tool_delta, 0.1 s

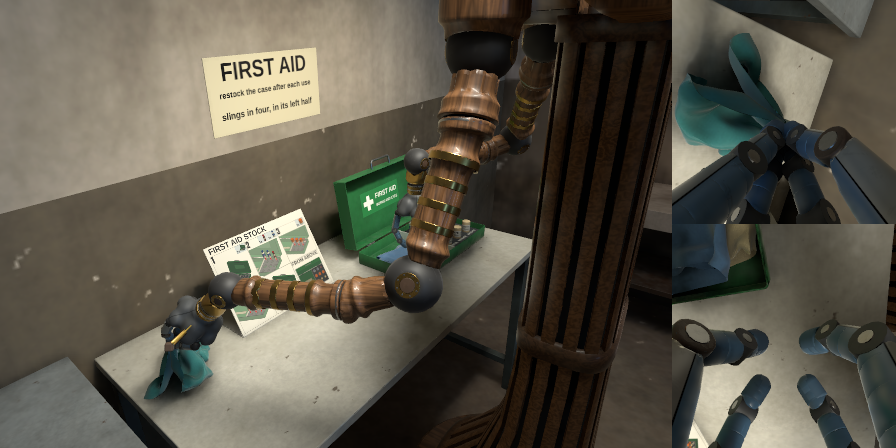R 233 680 1388, 0 100 0, -11 0 -99, 45, tips 0 -32 179, 32 0 179, 0 32 179, -32 0 179. L -448 719 960, -64 69 32, -74 -46 -49, 0, tips 0 9 181, 9 0 184, 0 -10 184, -9 0 183. Base. Camera 1678, -2 40 92, 100 5 0

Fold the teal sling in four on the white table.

R500500500t500500500i500500500m500500500r500500500 L500500500t500471480i455500469m500545469r545500469 B500500500
